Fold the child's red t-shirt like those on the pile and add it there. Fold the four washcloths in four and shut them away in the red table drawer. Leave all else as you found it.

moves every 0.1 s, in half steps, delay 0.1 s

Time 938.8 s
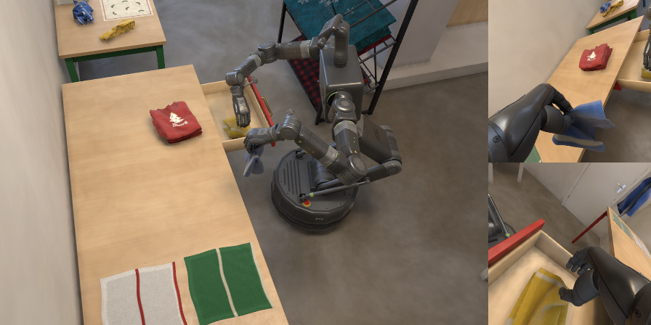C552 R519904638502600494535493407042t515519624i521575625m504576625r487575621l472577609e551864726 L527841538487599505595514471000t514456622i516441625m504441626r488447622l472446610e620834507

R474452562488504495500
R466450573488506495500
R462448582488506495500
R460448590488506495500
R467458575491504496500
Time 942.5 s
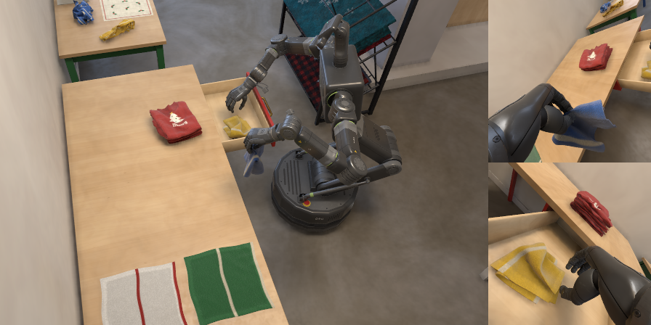C552 R511914662488599494412486454036t515521624i521573625m504573625r487574621l472576609e570874749 L527841538487599504595514471000t514456622i516441625m504441626r488447622l472446610e620834507

R505544504502524499500
R504538502
R501532502i500501500
R503528501500500500500
R503522501
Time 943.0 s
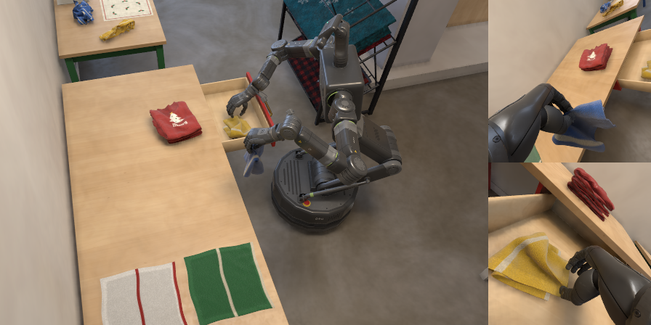C552 R512923662488599496408487463037t515521624i521573625m504573625r487574621l472576609e572879747 L527841538487599504595514471000t514456622i516441625m504441626r488447622l472446610e620834507

R501514502
hold
hold
hold
R500498500498500501500t500502500i500498500m500498500r500497500l501498500
Rm500499500r500495500l501495500
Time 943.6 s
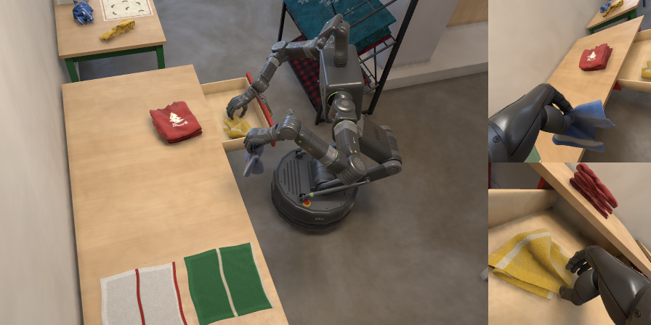C552 R512926662488599496408487463037t515521624i521573625m504573625r487574621l472576609e572880746 L527841538487599504595514471000t514456622i516441625m504441626r488447622l472446610e620834507

R500498500499500503500t501508499i500496499m500498499
R500496500499500503500t500503500i500496500m500496500r500497500l500497500
R500498500498500504500t500503500i500496500m500495500r500497500l500497500
R500498500498500504500t500501501r500495500l500495500
R500498500t500502500i500496500m500495500
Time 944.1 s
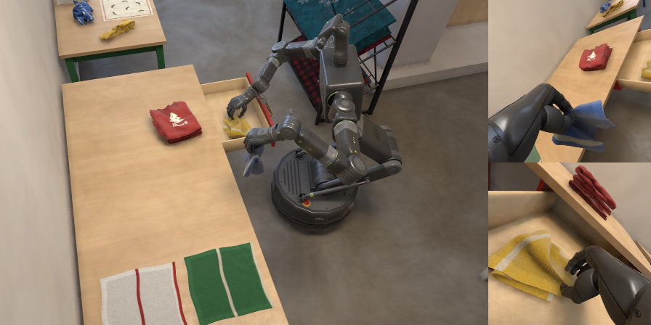C552 R511926662486599494408485463026t515526624i521568625m504567625r487567621l473570609e573881746 L527841538487599504595514471000t514456622i516441625m504441626r488447622l472446610e620834507

R500498500499500503500t500503500i500496500m500495500r500495500l500495500
R500498500499500503500t500504500i500496500
R500498500498500504500i500496500m500495500r500496500l500496500
Rt500503500i500496500
R501498502499500503500t500504500i500496500m500495500r500496500l500496500
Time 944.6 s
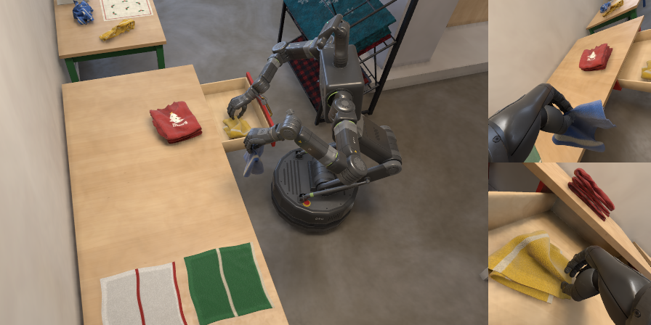C552 R511925661484598493409482464015t515531624i521561625m504560625r487560621l473562609e573882746 L527841538487599504595514471000t514456622i516441625m504441626r488447622l472446610e620834507

R501498502499500503500i500496500
R501498502499500503500t499504500i500496500m500495500r500495500l500495500
R500498500498500504500t499504500i500496500m500495500r500495500l500494500
Rt500504500i500495500m500495500r500495500l500494500
R503498501499500503500t500504500i500495500m500495500r500495500l500494500
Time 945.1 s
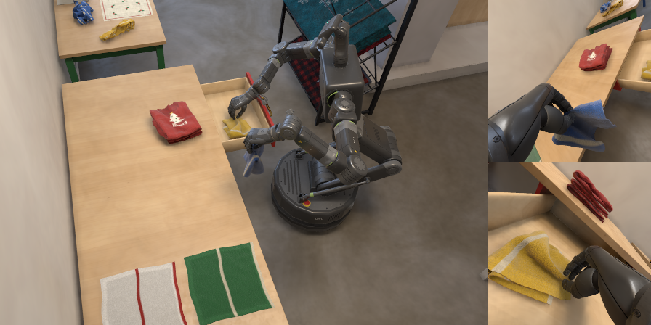C552 R510925661481598492409480464002t515537624i521555625m504553625r487554622l472555610e574882747 L527841538487599504595514471000t514456622i516441625m504441626r488447622l472446610e620834507

Rt500504500i500495500m500495500r500495500l500494500
Rt500505500i500494499m500495500r500495500
Rt500506500i500494499
R501496502i500494498
R499492503t501510497i499494498m500496498
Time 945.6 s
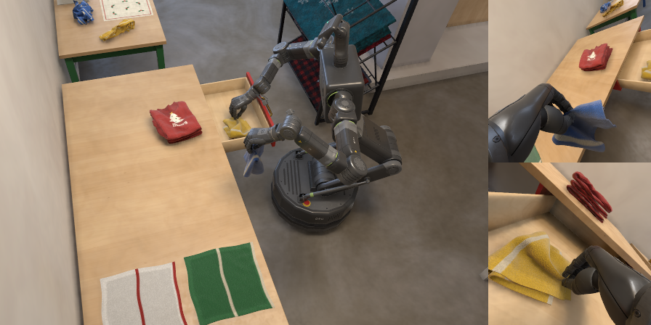C552 R511925661481598493409479464000t515537626i521552626m504549626r487548622l472549610e574882747 L527841538487599504595514471000t514456622i516441625m504441626r488447622l472446610e620834507

R495484503t501517494i499490496m500494497
R492478502t502522491i498487495m500493496
R492472502
R492470502
R495478503m501498499
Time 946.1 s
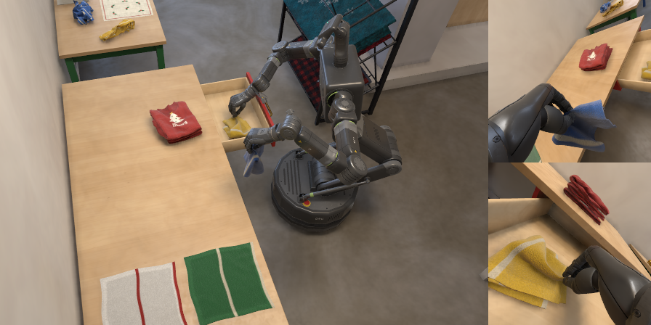C552 R509921661481598493409479464000t514541625i520552626m503544624r487547622l472549610e573881747 L527841538487599504595514471000t514456622i516441625m504441626r488447622l472446610e620834507

hold
hold
hold
R498494501
R494488501
R489482502499500503500e490488499
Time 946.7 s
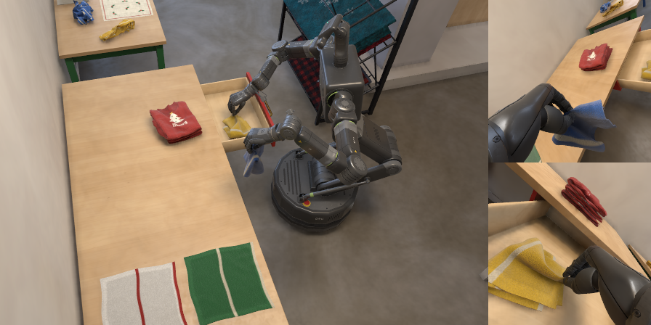C552 R508919662481598493409479464000t514541625i520552626m504544624r487547622l472549610e572880747 L527841538487599504595514471000t514456622i516441625m504441626r488447622l472446610e620834507

R485480502
R485482502498500504500
R482484501498500504500
R482490501498500504500
R482496501
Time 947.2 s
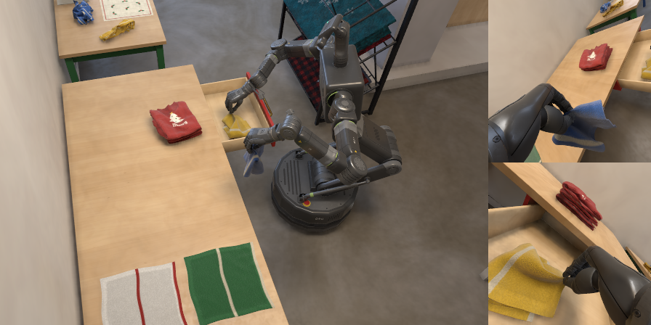C552 R503915662478597491410476464000t514541625i520552626m504544624r487547622l472549610e570877747 L527841538487599504595514471000t514456622i516441625m504441626r488447622l472446610e620834507

R483502503499500503500
R481506504499500505500
R480510502
R483514503498500504500
R487514501
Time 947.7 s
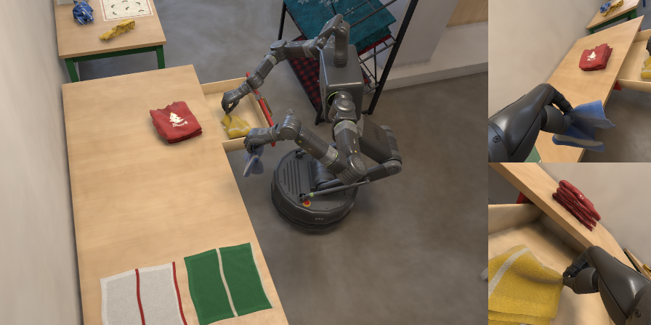C552 R498917662475596490410474464000t514541625i520552626m504544624r487547622l472549610e570878745 L527841538487599504595514471000t514456622i516441625m504441626r488447622l472446610e620834507

R488516503499500503500
R489516502
R491518501
R493518500
R494520501
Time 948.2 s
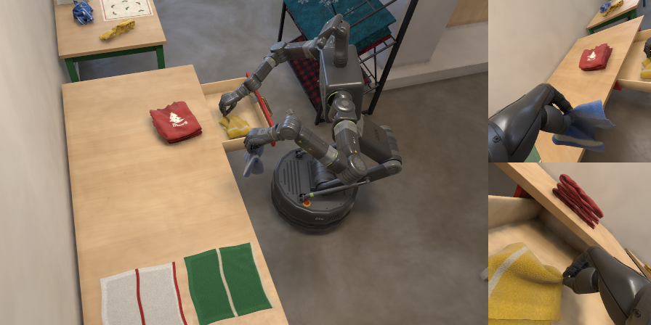C552 R495922662474596490411473464000t514541625i520552626m504544624r487547622l472549610e570880744 L527841538487599504595514471000t514456622i516441625m504441626r488447622l472446610e620834507

R497518502
R499514503
R501506502
hold
hold
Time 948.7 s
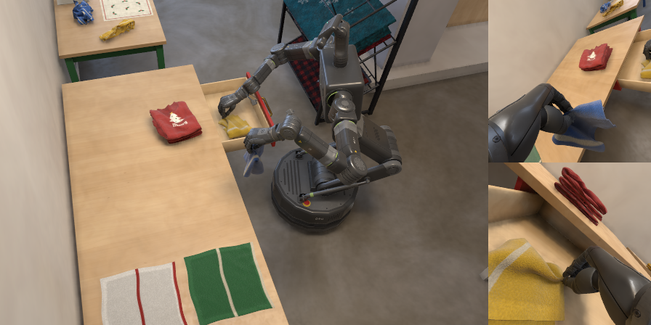C552 R495925662474596490411473464000t514541625i520552626m504544624r487547622l472549610e571882743 L527841538487599504595514471000t514456622i516441625m504441626r488447622l472446610e620834507

R500496500
R498496501t502514495i500490497m500500499r500501500l500501500
R498496501t501503498i501502500m500509501r500507500l500507500
R498496501t501501500i500500499m500508501r500505500l501504499
Rt501494500i500508500m500512502r501508500l500507500
R498496501t500497501i500506501m500504501r500503500l500503500
R498494501t500493500i500507499m500507500r500507500l500506500
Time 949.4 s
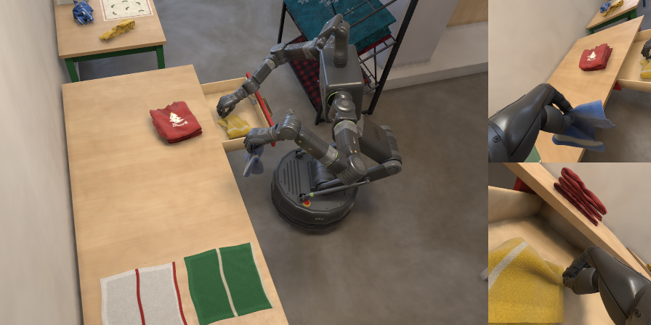C552 R494925662474596490411473464000t515540624i521553626m504553625r487553622l473554609e570882743 L527841538487599504595514471000t514456622i516441625m504441626r488447622l472446610e620834507

R500492500t500499500i500501499m500501500r500502500l500503500
R500492500t500494500i500505499m500506500r500507500l500507500
R500490500t500498500i500501500m500501500r500502500l500503500e494490501
R498488501t500493500i500507500m500507500r500507500l500508500
R499486503t500498500i500501500m500502500r500501500l500502500
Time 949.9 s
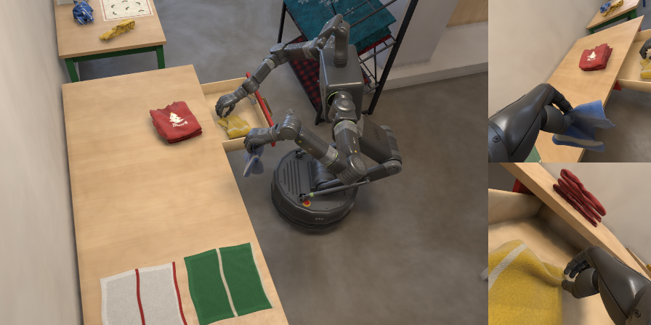C552 R494923661474596490411472464012t515534625i521560625m504560625r487561622l472562609e570881743 L527841538487599504595514471000t514456622i516441625m504441626r488447622l472446610e620834507

R500478504501498497500t500494500i500506500m500506500r500506500l500507500
R501468509501496495500t500499500i500501500m500501500r500501500l500501500
R501456513501494495500t500493500i500507500m500506500r500507500l500506500
R501448518503492494500t501499500i500501500m500501500r500501500l500501500
R499440522503492494500t501494500i500506500m500506500r500506500l500506500
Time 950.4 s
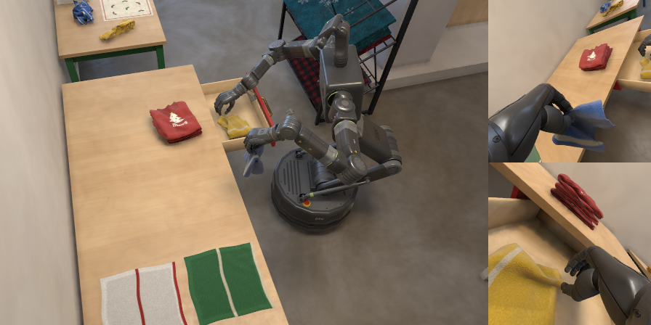C552 R493918662477597490411475462022t514528625i521565625m504566625r487566622l472568609e568876745 L527841538487599504595514471000t514456622i516441625m504441626r488447622l472446610e620834507

R496438525503494494500t500499500i500501500m500501500r500501500l500501500
R497438530501494497500t500493500i500507500m500507500r500506500l500506500
R499440533500494500500t500498500i500501500m500501500r500501500l500501500
R495440540500492500500t500494500i500506500m500506500r500506500l500506500e505456532
R493438543500492500500t500499500i500501500m500501500r500501500l500501500e507452533
